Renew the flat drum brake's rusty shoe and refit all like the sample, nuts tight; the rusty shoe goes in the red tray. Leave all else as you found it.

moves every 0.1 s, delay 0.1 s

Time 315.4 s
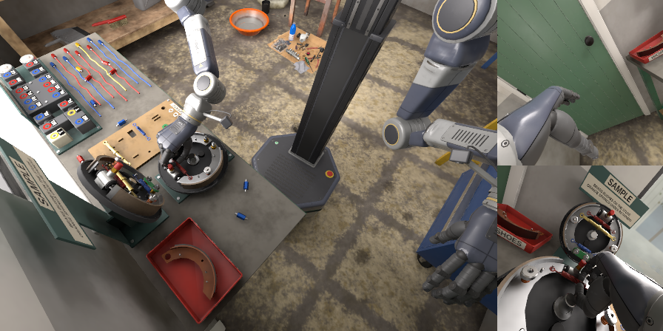C562 R451648329479592467435462434000t518536606i519556608m507545563r490542556l478541551e457593437 L593619262483596476556529577096t515512623i521394624m504394625r487393622l472396602e614630348

Rt500496501i499504500
Rt500498500i499504500m500499502r500499501l500499501
Ri500502500m500499506r501497503l500499504
Rm500498507r500499506l500499503
Rm499499507r500499504l501499506
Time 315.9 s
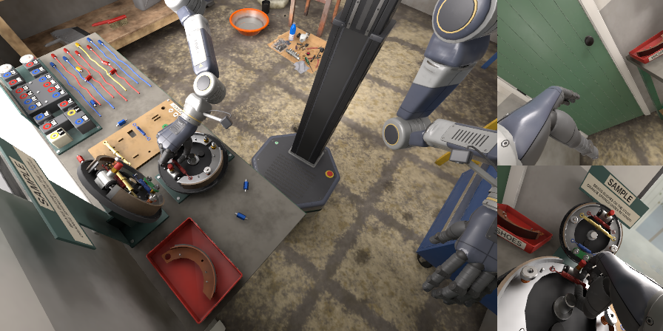C562 R451648329479592467435462434005t517533606i518561608m507544565r490541557l478541552e457593437 L593619262483596476556529577096t515512623i521394624m504394625r487393622l472396602e614630348

Rm499500506r500500503l501499504
R501495501r500501504l501499504
R501490501
R500483501m500500501r500501503
R500477500r500500502l500500501e492485500
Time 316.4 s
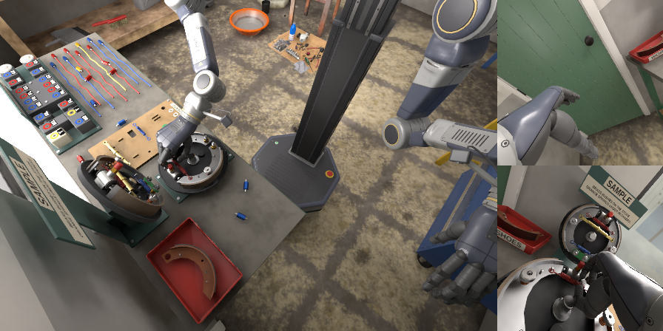C562 R451646329479592467435462434005t518533606i518561608m506543573r490541564l479539559e456592437 L593619262483596476556529577096t515512623i521394624m504394625r487393622l472396602e614630348

R501475500e491483499
R501476500r500499501e493486498
R501480501e495489499
R501484501e496491500
R501491501e497494500
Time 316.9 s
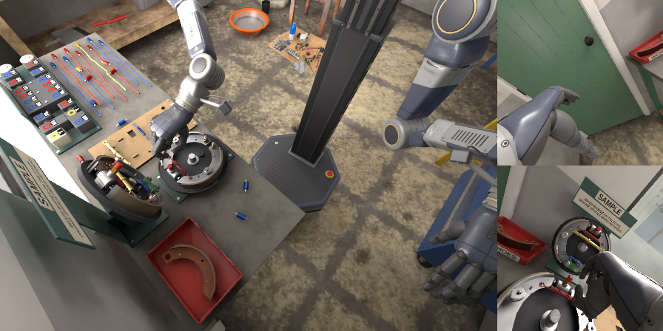C562 R451634329479592467435462434004t518533606i518561608m506543574r490540566l478539560e453585437 L593619262483596476556529577096t515512623i521394624m504394625r487393622l472396602e614630348

R500496501
hold
R501499500
hold
Rt500499502i499501502
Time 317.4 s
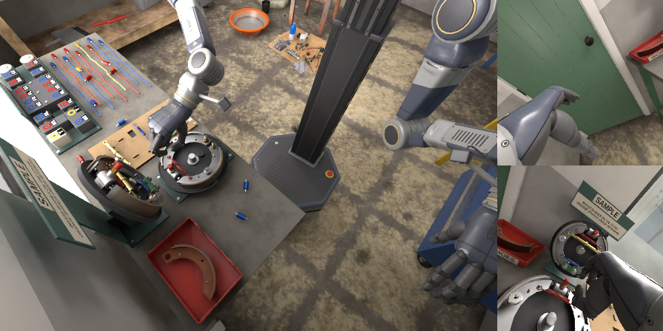C562 R451632329479592467435462434004t518533606i518561608m506543574r490540566l478539560e452583437 L593619262483596476556529577096t515512623i521394624m504394625r487393622l472396602e614630348

Rt501493508i498510510
Rt501479517i497526517
Rt499466516i497536513
Rt498466509i499531505
Rt498476501i501519498
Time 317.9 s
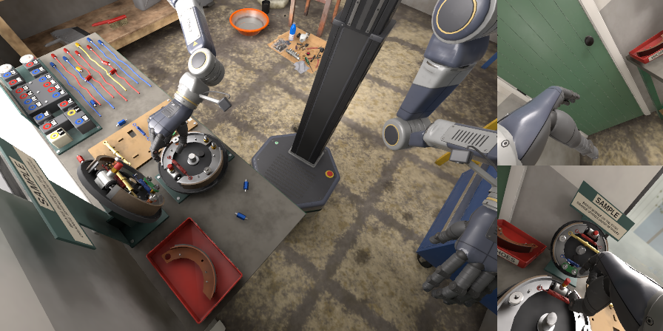C562 R451632329479592467435462434037t518513622i515587625m506543574r490540566l478539560e452583437 L593619262483596476556529577096t515512623i521394624m504394625r487393622l472396602e614630348

Rt498487498i501508498
hold
hold
hold
R493495504t500508502i500492502
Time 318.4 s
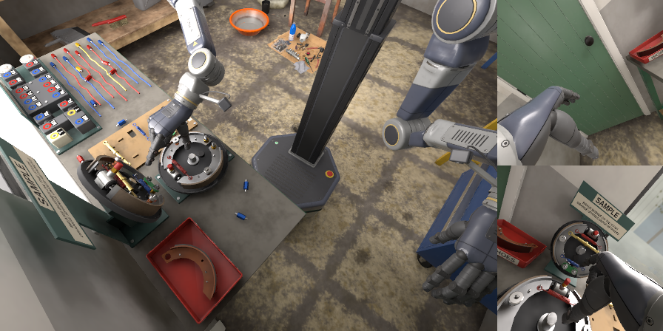C562 R451632329479592467435462434072t515488623i515606624m506543574r490540566l478539560e452583437 L593619262483596476556529577096t515512623i521394624m504394625r487393622l472396602e614630348

R485491506t500517502i500482502
R480492508t500516501
R479496510501500501500t500511500i500488500e498486511
R478499510t500509500i500489500e499488510
R477500509t500512500i500489500e500490509
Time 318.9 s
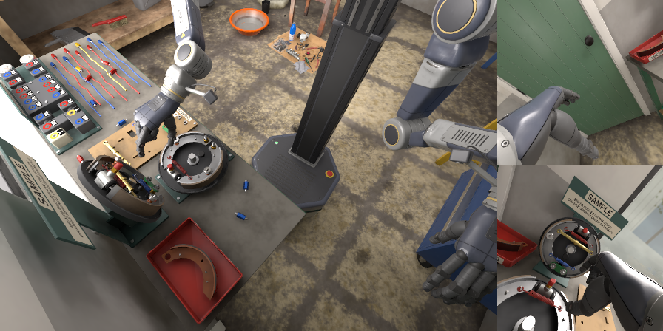C562 R442629332478592468435462434045t515505625i515587625m506543574r490540566l478539560e452578441 L593619262483596476556530577096t515512623i521394624m504394625r487393622l472396602e614630348

R477500510t500512500i500488500e500490509
R478499510501500501500t500510500i500488500
R478499509t500509500i500488500
R478499509501501501500t500509500i500487500
R477499510t500510500i500494500
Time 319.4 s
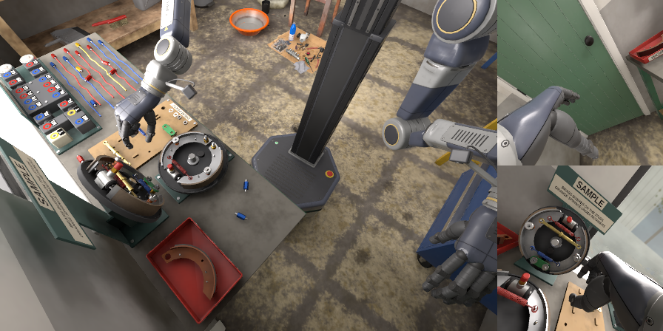C562 R429630337478592469436462434020t515521625i515568626m506543574r490540566l478539560e451573446 L593619262483596476556529577096t515512623i521394624m504394625r487393622l472396602e614630348

R477499509t500508500i500496500
R478499509501500501500t500505499i500494499r500500499l500500499e499489503
R478499509i500497500r500501500l501500500e498487500
R478501509t500503499i500496499r500501500
R478502510501501501500t500508498i501493498m500500498r500500498l500500499
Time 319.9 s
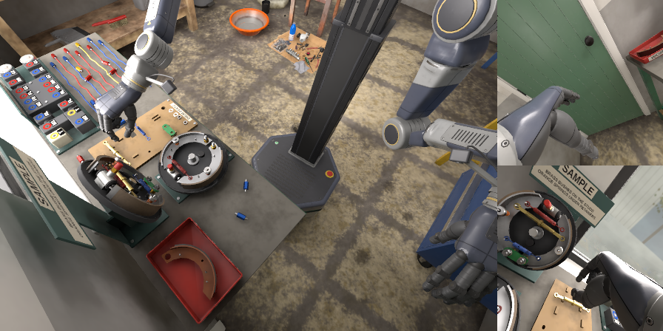C562 R416630341476593471436463433006t515530624i516560625m506543574r490540566l479539559e451568449 L593619262483596476556530577096t515512623i521394624m504394625r487393622l472396602e614630348

R479503509t500499500i500500499m500500501r500499500l500500501
R479505509501500501500t500503499i500496499m500500499r500500499l500500499
R480509509501500501500t500498501i499505501m500500501r500500501l500500501
R482512508
R484515507m500500501
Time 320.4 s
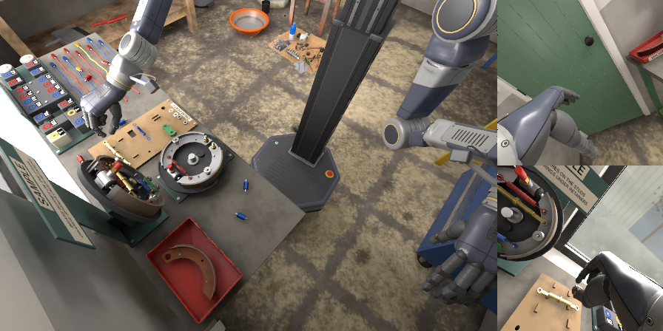C562 R404633346475593473436463433002t515534623i516557625m506543573r490540565l479539559e451566449 L593619262483596476556529577096t515512623i521394624m504394625r487393622l472396602e614630348

R487518506
R491520504
R494521503
R497518502
R499513501e502513496
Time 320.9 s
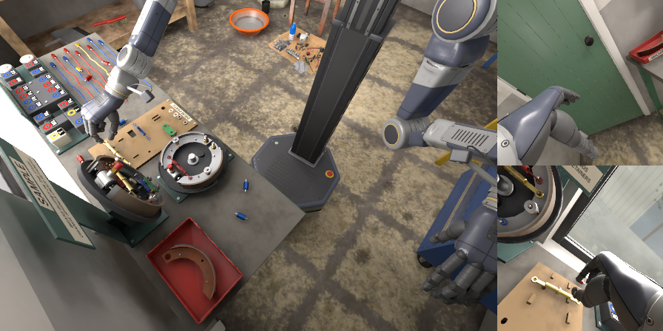C562 R398644348475593473436463433004t515533624i516560625m506543574r490540566l478539560e452574448 L593619262483596476556529577096t515512623i521394624m504394625r487393622l472396602e614630348

R500507500e500505496
hold
R501499501
hold
hold
hold
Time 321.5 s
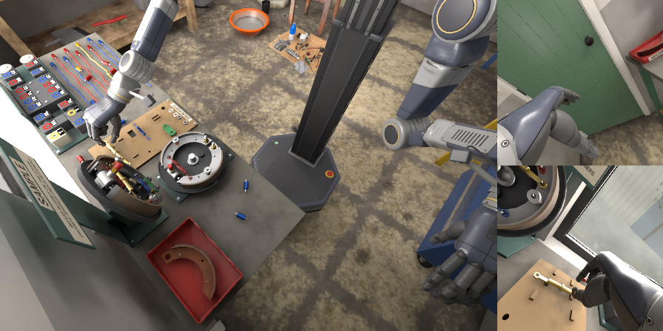C562 R398647348475593473436463433004t515533624i516560625m506543574r490540566l478539560e453577447 L593619262483596476556529577096t515512623i521394624m504394625r487393622l472396602e614630348

hold
R501508500500498501500
R501517500500495501500
R501518500500495500500
R500513501500497500500
R501509501
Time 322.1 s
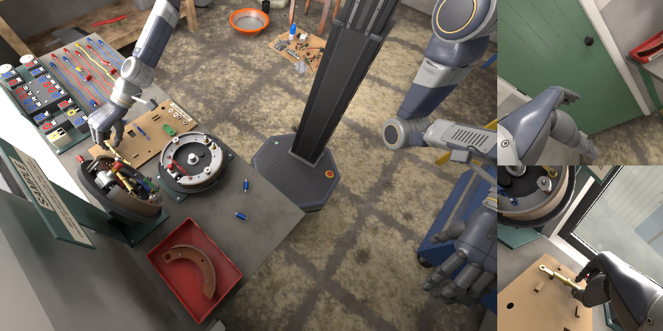C562 R398654348476593472440463429004t515533624i516560625m506543574r490540566l478539560e454582446 L593619262483596476556529577096t515512623i521394624m504394625r487393622l472396602e614630348

R501505500
R501502500
hold
R501501500t500499501
hold
Rt500502501i500497501
Rt500504500
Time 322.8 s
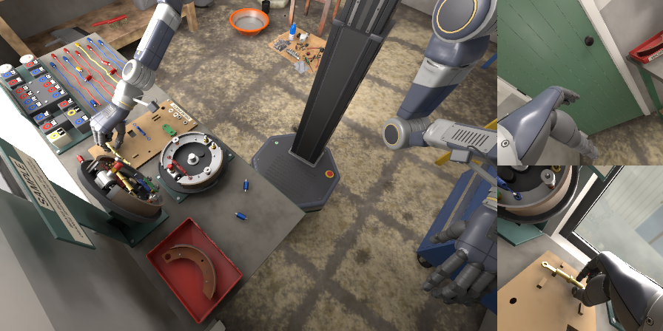C562 R398655348476593471440462429003t515534624i516560625m506543574r490540566l478539560e455584446 L593619262483596476556530577096t515512623i521394624m504394625r487393622l472396602e614630348

Rt500505500
Rt500505500i500501499
Rt500505498i501491497m500500499l500500499
Rt501510496i503484494m500500497r500500497l501500497
Rt502514494i504478492
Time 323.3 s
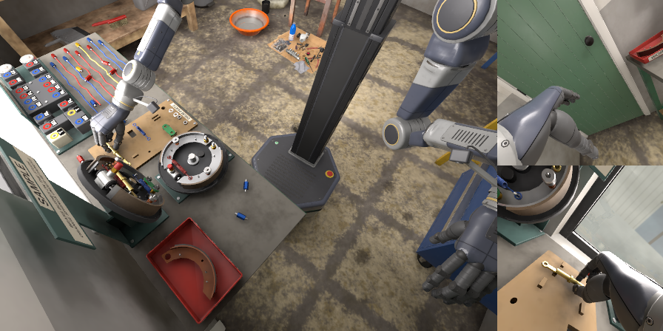C562 R398656348476593471440463429000t515538624i516559626m506543574r490540566l478539559e455584446 L593619262483596476556529577096t515512623i521394624m504394625r487393622l472396602e614630348

Rt502515494m500500497r500500497
Ri503482493m500500497r500500497l501500497
R501496500m500500497
R501492500m500500497r500500497
R501486501m500500497r500500497l500500498
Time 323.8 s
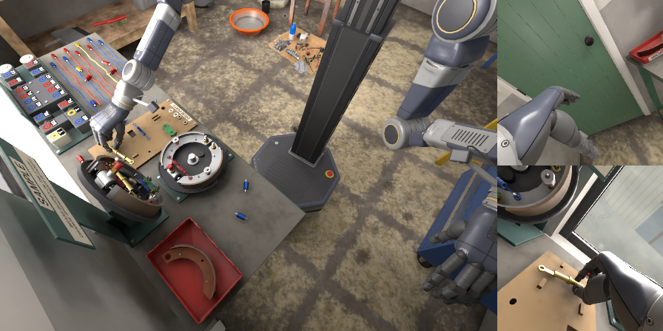C562 R398655348476593471440463429000t515538624i518557626m506544569r490540561l479539555e454583446 L593619262483596476556529577096t515512623i521394624m504394625r487393622l472396602e614630348

R502482501
R503474500t504516494m500500497r500501497l500501498
R507467499
R516462497
R526461494m500501498r499501499l500501499e495464503
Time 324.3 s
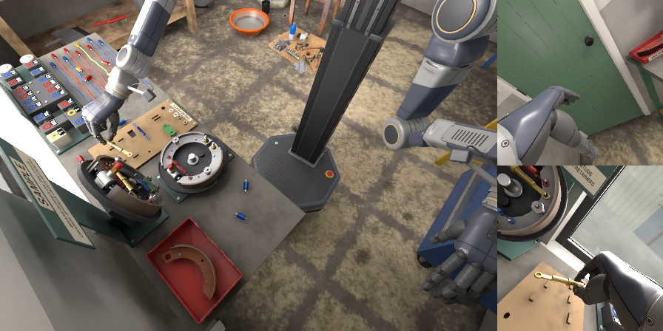C562 R400642348475593471440462429000t515538624i518556626m506544565r491541557l479540552e452573448 L593619262483596476556529577096t515512623i521394624m504394625r487393622l472396602e614630348

R537468491e498476504
R546478489501502500500
R550488487t505516494m500501499r500501499l500501499
R552495487500502500500
R553499487e500521490
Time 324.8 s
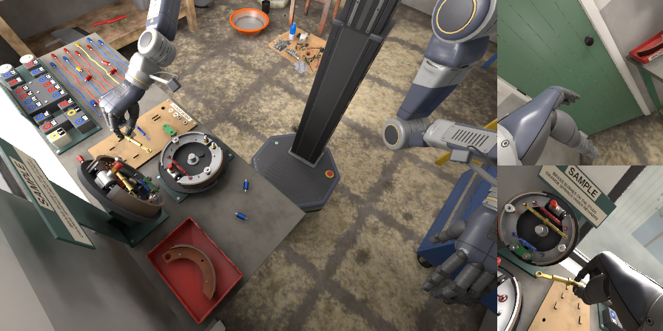C562 R422629342475593473439463430000t515538624i518556626m506545563r490542556l478541551e451565450 L593619262483596476556529577096t515512623i521394624m504394625r487393622l472396602e614630348

R552500487500502499500e498518483
R550501488500502499500e498519479
R547502489500502500500e499521476
R539506491e500519477
R529510493t505517494r500501500e501516481
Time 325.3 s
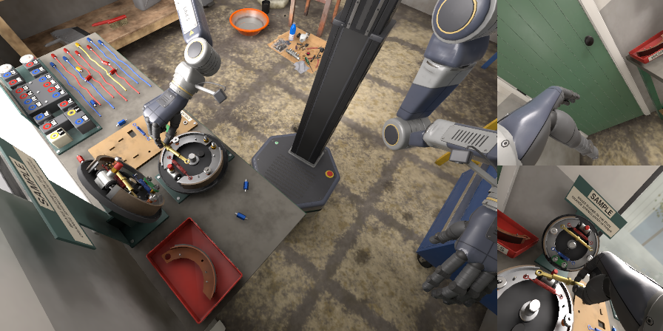C562 R449630336474593473436463433000t516538624i518556626m506545563r490542556l478542551e451577442 L593619262483596476556529577096t515512623i521394624m504394625r487393622l472396602e614630348

R517512496
R508511499
R503507500
hold
R501499501
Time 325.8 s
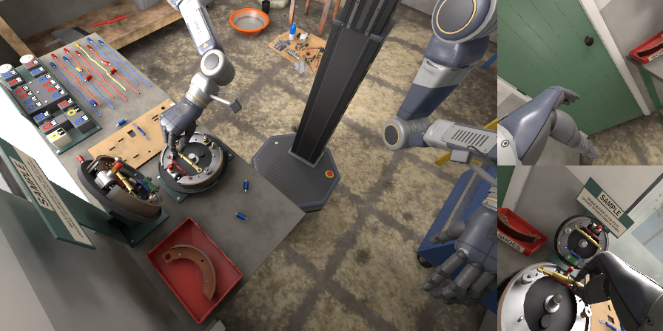C562 R455636334474593473436463433000t517538624i518556626m506545563r490543556l478542551e452583436 L593619262483596476556529577096t515512623i521394624m504394625r487393622l472396602e614630348

hold
hold
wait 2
R499505501498503499500
R499511501496505497500t505517493
R499513502495505497500
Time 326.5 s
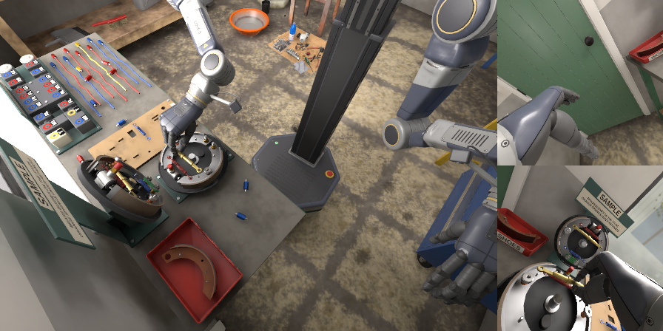C562 R455636334474593473434463434000t517538624i518556626m506545563r490543556l478542551e453585436 L593619262483596476556529577096t515512623i521394624m504394625r487393622l472396602e614630348

R499511502496505498500
R499507501
R500504501499502499500
R500503501
R501503501
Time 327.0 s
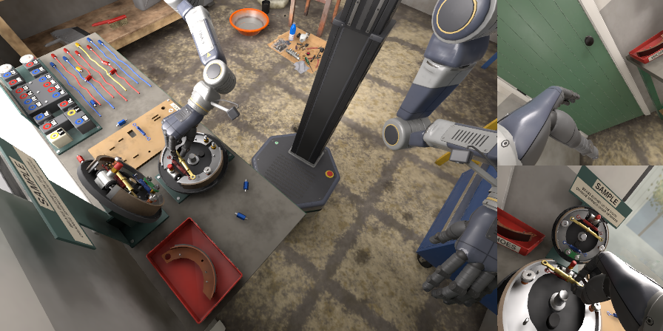C562 R455642334476592470429462441000t519538624i518557626m506545563r490543556l478542551e456591438 L593619262483596476556529577096t515512623i521394624m504394625r487393622l472396602e614630348

R501502501
R501502501e499498498
R500503500t501516494
R500503500
R501503501
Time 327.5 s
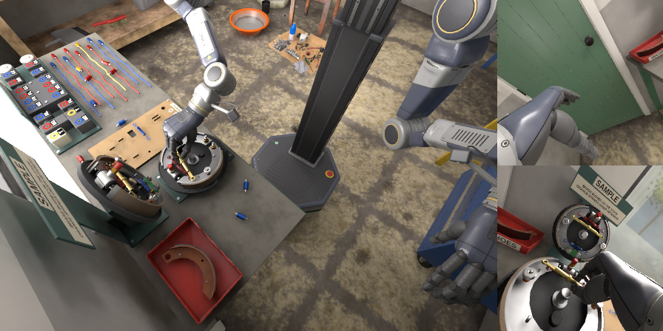C562 R455643334476592469428462442000t519538624i518557626m506545563r490543556l478542551e456591437 L593619262483596476556530577096t515512623i521394624m504394625r487393622l472396602e614630348

R501503501
hold
hold
hold
R500499501
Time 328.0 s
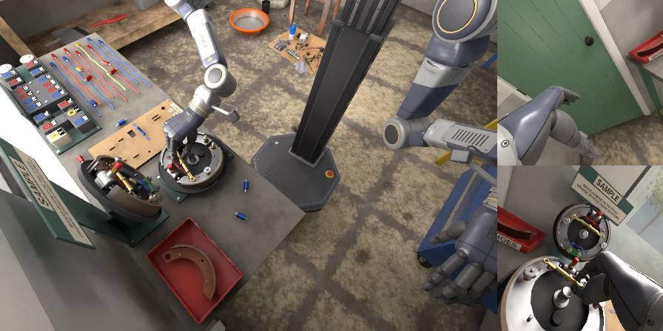C562 R455644334476592469428462442000t519538624i518557626m506545563r490543556l478542551e456592437 L593619262483596476556530577096t515512623i521394624m504394625r487393622l472396602e614630348

R500495501
R500492501
R501490501
R501492501500498501500
R501495501500497501500
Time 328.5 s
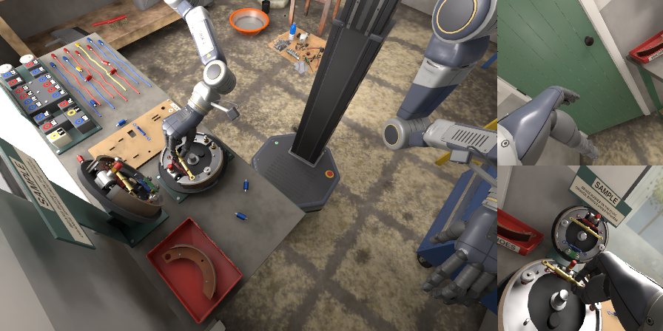C562 R455641334476592469428462441000t519538624i518557626m506545563r490543556l478542551e456591438 L593619262483596476556529577096t515512623i521394624m504394625r487393622l472396602e614630348

R500496501500497501500
R500496501500497501500
R501496501501497501500
R501496501501497501500
R500496500500497501500
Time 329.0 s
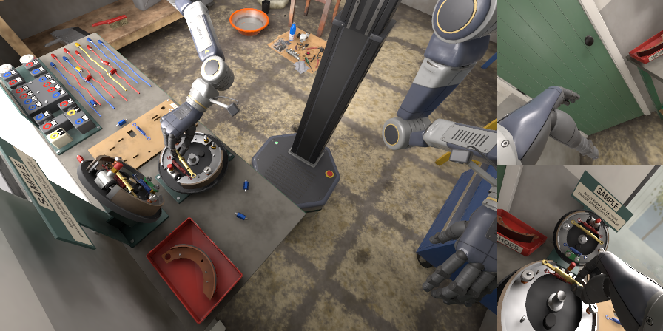C562 R455639334476592469433461437000t519538624i518557626m506545563r490543556l478542551e455588439 L593619262483596476556529577096t515512623i521394624m504394625r487393622l472396602e614630348

R500496501500497501500t500516494
R500496501500497501500
R500497501500498501500
hold
hold
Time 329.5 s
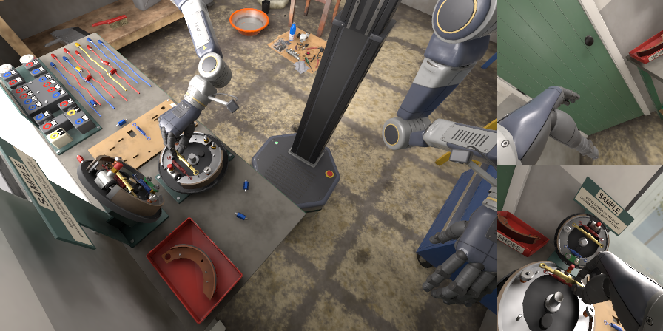C562 R454638334476592468436460434000t518538624i518557626m506545563r490543556l478542551e454586440 L593619262483596476556529577096t515512623i521394624m504394625r487393622l472396602e614630348

hold
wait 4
R501501501e499498498
R501503501499500499500
R501504500
R501505501498501499500
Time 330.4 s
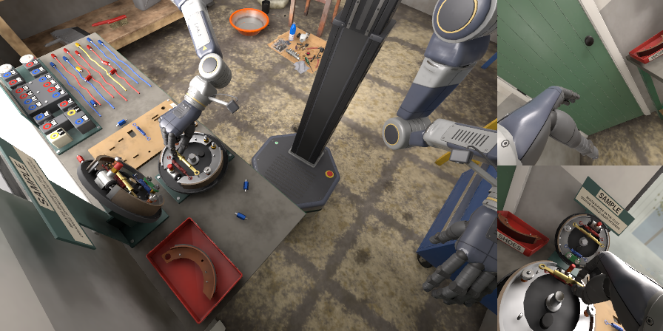C562 R454639334476592468436460434000t517538624i518557626m506545563r490543556l478542551e454585440 L593619262483596476556530577096t515512623i521394624m504394625r487393622l472396602e614630348

R501505501498501498500
R501504501
R501502501
hold
hold
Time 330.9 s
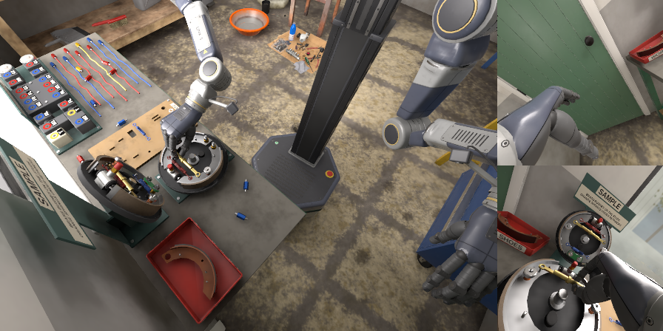C562 R455641334478592466435460435000t517538624i518557626m506545563r490543556l478542551e455588441 L593619262483596476556529577096t515512623i521394624m504394625r487393622l472396602e614630348

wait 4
R501500500
R501501500
R501502501t503516494
R500502501
R500502501
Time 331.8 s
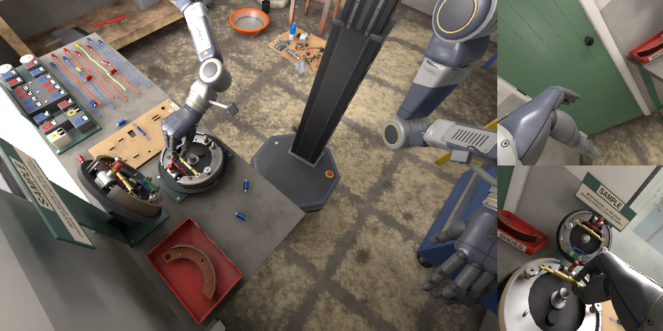C562 R455642334478592466435461435000t518538624i518557626m506545563r490543556l478542551e455588441 L593619262483596476556529577096t515512623i521394624m504394625r487393622l472396602e614630348

R501502501
R501502501
R500503501
R500503501
R501503501
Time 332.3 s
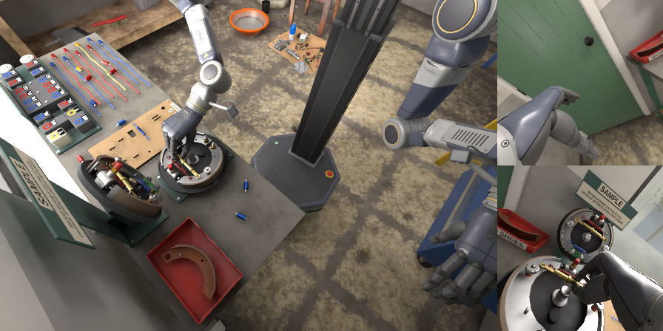C562 R455644334478592466435460435000t518538624i518557626m506545563r490543556l478542551e456589441 L593619262483596476556529577096t515512623i521394624m504394625r487393622l472396602e614630348

hold
hold
R500499500
hold
hold
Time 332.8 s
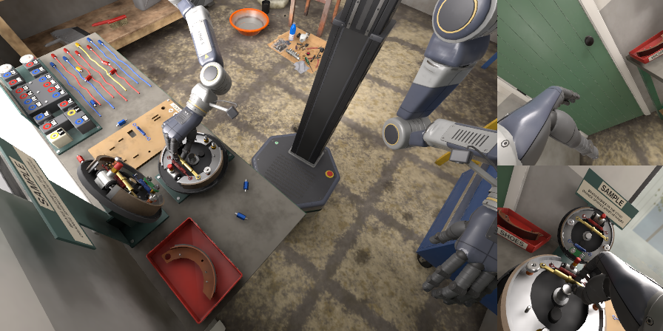C562 R455645334478592466435461435000t518538624i518557626m506545563r490543556l478542551e456590441 L593619262483596476556529577096t515512623i521394624m504394625r487393622l472396602e614630348

hold
Rt501508497i500491497
Rt500499500i500499500
Rt500499500i500502500
Rt500498500i500503500
Rt500498500i500504500
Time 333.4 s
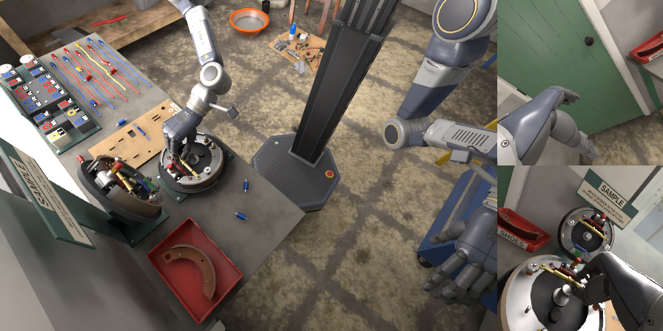C562 R455645334478592466435460435001t518535624i518557626m506545563r490543556l478542551e456590441 L593619262483596476556529577096t515512623i521394624m504394625r487393622l472396602e614630348

hold
hold
Ri500504501
hold
Ri500505501
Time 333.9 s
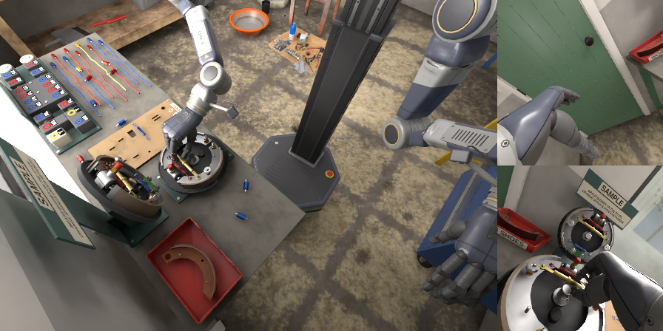C562 R455645334478592466435460435004t517534624i518559625m506545563r490543556l478542551e456590441 L593619262483596476556529577096t515512623i521394624m504394625r487393622l472396602e614630348

R501495501
R501488500e495492499
R500481500m500500501r500500501l500500501e493488498
R501476501t499499500i499499500m500499505r500500503l500498504e493486499
R501477501t498499500i498498499m500498507r500499504l500499503e494486499
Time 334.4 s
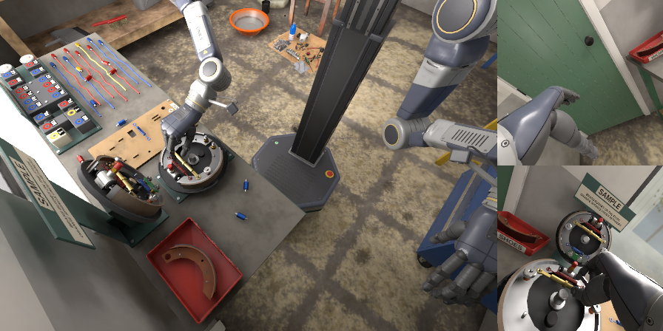C562 R455640334478591466435460435006t517534624i518563626m506545563r490543556l478542551e455587441 L593619262483596476556529577096t515512623i521394624m504394625r487393622l472396602e614630348

R501482501i498498499m500498507r500498507l501498505
R501489501m500499506l500500503
R501495500i499500500m500500505r500500503l500500503
Rm500500502r500500502l500500502
Rm500501502r500500502
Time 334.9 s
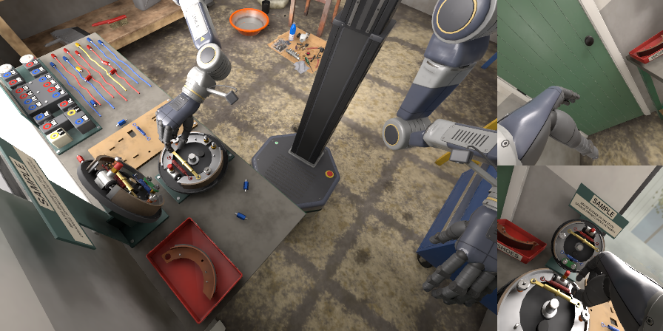C562 R455632334478591466435460435005t516533624i516561625m506543572r490541564l478540557e453583441 L593619262483596476556530577096t515512623i521394624m504394625r487393622l472396602e614630348

hold
R500499501t499498500i499502500l500500501
Rt499489502i499513502
Rt499474503i499528502
Rt500463500i499537499
R501500501t501466496i501531496l501499501
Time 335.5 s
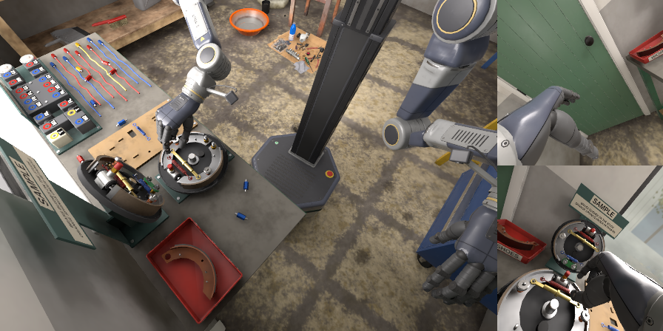C562 R455632334478592466435460435023t515522627i515575628m506544574r490541566l478540559e453582441 L593619262483596476556529577096t515512623i521394624m504394625r487393622l472396602e614630348

hold
Rt500490497
Ri500503499r500499500
hold
hold
R495495505t500511501i500495501
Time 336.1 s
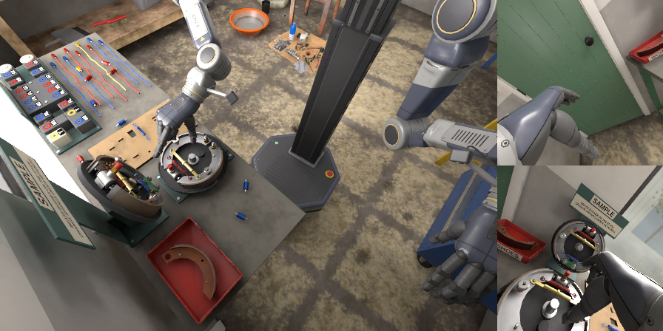C562 R455632334478592466435460435071t515488623i515605624m506544574r490540566l479539560e453583441 L593619262483596476556529577096t515512623i521394624m504394625r487393622l472396602e614630348

R490492509501500499500t500516501i500489502
R487493512503500497500t500516497i500488501
R485497513505500497500t500513490i500487495e496478509
R482498514505500497500t501513483i500489490e497477509
R482499514504500497500t501510486i501487483e498477510
